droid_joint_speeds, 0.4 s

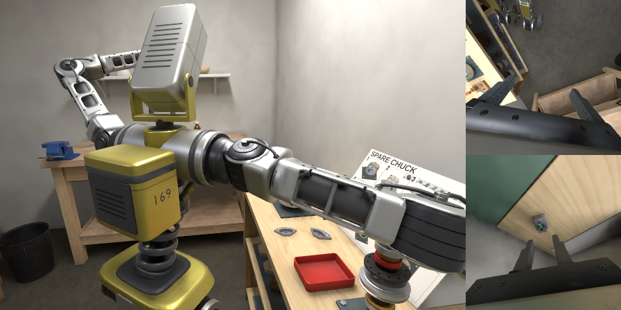R joints 110 105 -126 49 121 -64 -71, 222 -743 47, 41 5 -91, -12 99 0, 36. L joints -3 131 30 101 136 -101 29, 331 316 411, 0 0 -100, 0 100 0, 110. Torso joints 435. Base. Camera -373 -436 509, 82 49 -28, 51 -86 -3

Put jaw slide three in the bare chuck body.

[0.13, -0.06, -0.32, -0.10, 0.17, 0.07, -0.12, 0.67, 0.00, 0.00, 0.00, 0.00, 0.00, 0.00, 0.00, 0.00, 0.000, 0.000, 0.000, 0.000]
